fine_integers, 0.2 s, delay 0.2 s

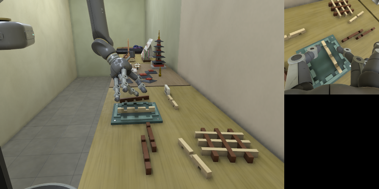R 557 -21 124, 41 -59 -69, -77 -63 9, 50, tips 0 -47 176, 30 125 157, 0 26 178, -30 122 160. Camera 275 -767 378, 36 88 -32, 93 -38 0
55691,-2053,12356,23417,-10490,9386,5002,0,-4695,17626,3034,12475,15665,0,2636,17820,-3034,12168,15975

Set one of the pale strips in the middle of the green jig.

55818,-2386,12226,26103,-7775,9064,2936,0,-2863,17631,3034,12438,15679,0,2369,17821,-3034,12482,15678
